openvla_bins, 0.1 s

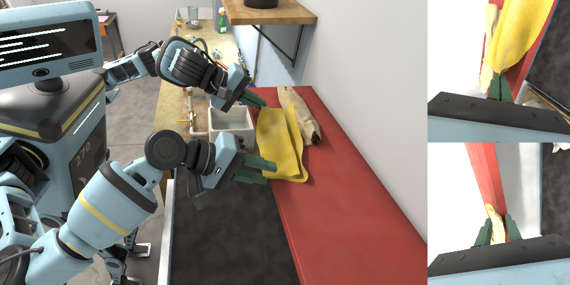R 105 61 497, 93 24 29, -37 71 60, 29. L 123 -102 648, 86 34 37, -50 66 56, 2. Base. Camera 746, 0 -74 -67

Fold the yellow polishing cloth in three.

128 127 129 128 128 128 0 128 128 128 128 128 128 0 128 128 128
